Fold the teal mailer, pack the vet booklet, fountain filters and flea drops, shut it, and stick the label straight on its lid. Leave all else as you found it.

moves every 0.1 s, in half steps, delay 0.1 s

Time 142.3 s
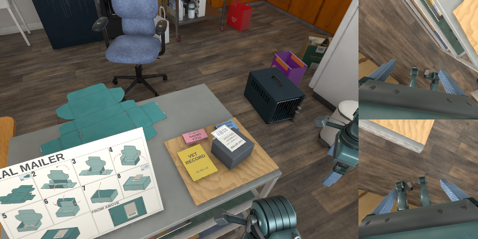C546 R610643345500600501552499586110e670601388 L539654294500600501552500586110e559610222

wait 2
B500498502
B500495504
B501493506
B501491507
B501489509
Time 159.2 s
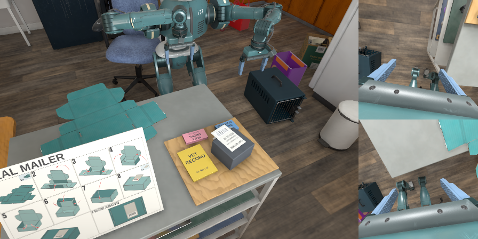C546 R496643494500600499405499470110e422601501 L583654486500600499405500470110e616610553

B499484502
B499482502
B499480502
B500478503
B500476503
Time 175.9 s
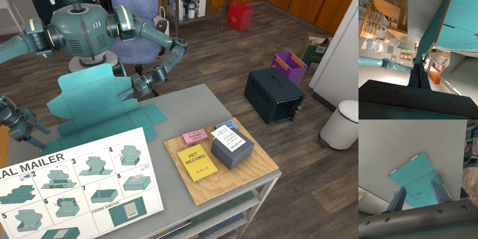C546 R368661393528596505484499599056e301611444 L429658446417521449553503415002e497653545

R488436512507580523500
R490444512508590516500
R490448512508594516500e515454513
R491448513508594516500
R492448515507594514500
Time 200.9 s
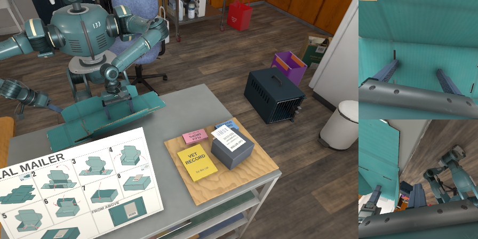C546 R360679443550582530416537538000e267630462 L429685443508598483408501460099e473611505

hold
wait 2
R503502501
hold
hold
R501500506500502500500 L502530513502504504500
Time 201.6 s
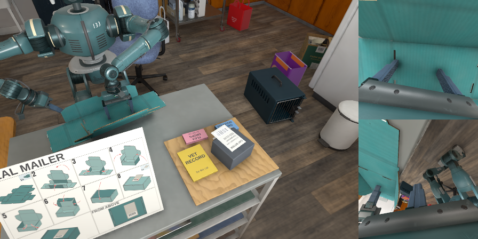C546 R360679444549582530415537538000e267630462 L429685443508598483408501460099e473611505

R500500513500506500500 L498530519502510504500
R500500518500506500500 L494530525504514503500
R500500518500506500500 L491530527506514504500
R500500518500506500500 L489530528506514504500
R500502518502506499500 L489530528506512504500
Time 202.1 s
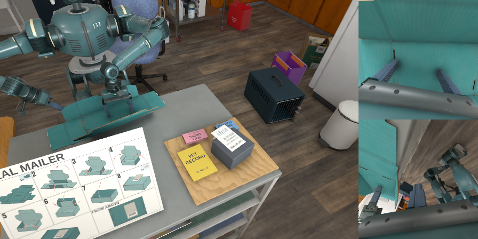C546 R360679449551582526418537542000e264630465 L428685445507598481405501470099e475610507

R497502517502506499500 L491530522
R499500516500506500500 L494530516506502504500
R500500518500506500500
R500500518501506502500
R500500518501506502500
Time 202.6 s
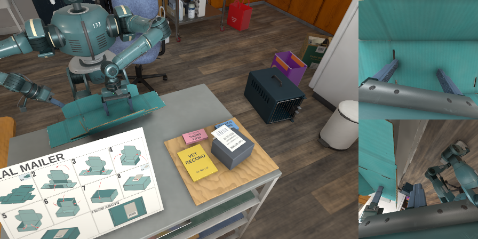C546 R360679453552582524420537547000e261630468 L427685446506598481404501473099e476610507

R501500515500506500500
R500500509
hold
hold
R521502465500488500500e527496465 L498530510
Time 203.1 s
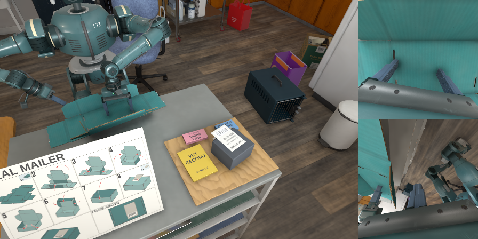C546 R360679456553582522422537550000e260629470 L427685446506598481404501473099e476610507

R541502433500480500500e558494432 L500530509
R552500428500486500500 L499530507
R554494438
R561484451497500508500
R566480466492500515500
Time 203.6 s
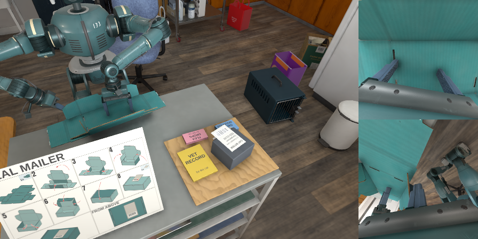C546 R371677441550582527417537542000e277628453 L427685446506598482404501473099e475610507

R568482485490500516500
R567488501492500515500
R561494515492500515500
R552500524491500513500
R541506529493500512500e552480484
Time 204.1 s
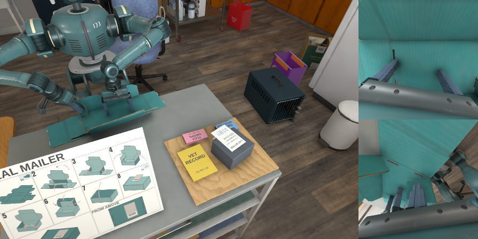C546 R389674441536591520412527539000e297623444 L427685446506598482404501473099e475610507

R530510534493500512500e541476489
R517510532495500509500e528488493
R509512529498500505500e516494497
R506514526498500505500e516498497
R507508519498500505500e516498497
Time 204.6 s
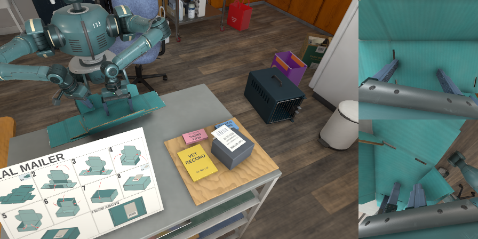C546 R394676450527595515409520537000e305620442 L427685446506598482404501473099e475610507

R510494493e514496497
R514476464499500503540e513488498
R512454452495500509540
R507436450492502515540
R498430454492510520540
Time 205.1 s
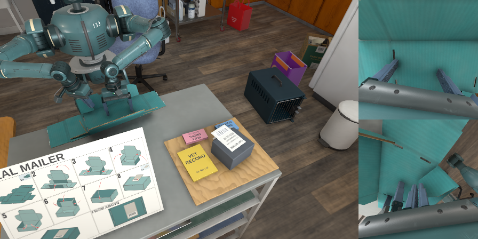C546 R397667442520597511408515537018e311614441 L427685446506598482404501473099e475610507

R488438461493522521540
R477462471494546521540
R470486479495568518540
R465498483497576517540e491474509
R467498487498572514540e494472510
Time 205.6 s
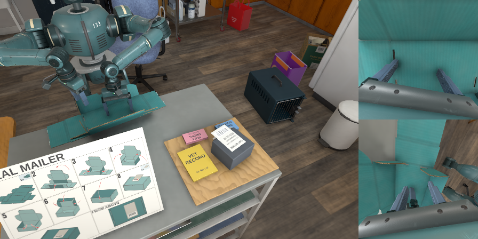C546 R391657436506600501429503571059e313605443 L427685446506598482404501473099e475610507

R480500492498546510540
R494502496500516504538
hold
hold
hold
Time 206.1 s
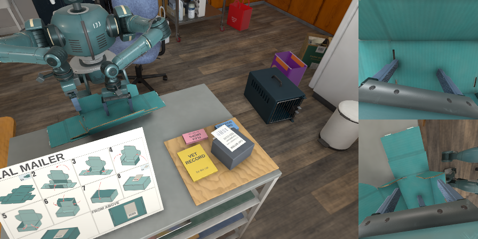C546 R387657435500600500452500588104e313602444 L427685446506598482404501473099e475610507

R496518495485500492500
R493532490472500484500
R503528479475498485500
R516518470484498490500
R520512464491500495500
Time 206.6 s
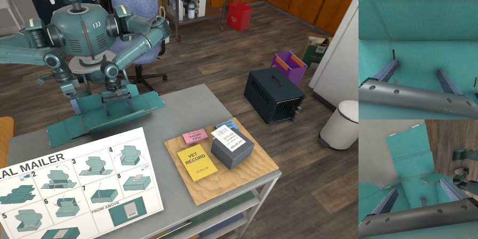C546 R387661431510598483452519586110e307604444 L427685446506598482404501473099e475610507

R520514464495500498500
R521520461
R518522464501500502500
R511524477512500506500
R503522492518500509500
